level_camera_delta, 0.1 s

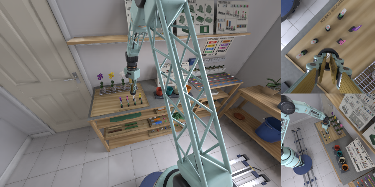R -77 592 742, -2 100 -1, -79 -1 62, 14. Camera 744, 0 65 76, 100 0 0

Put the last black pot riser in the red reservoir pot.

R552499518500500498501
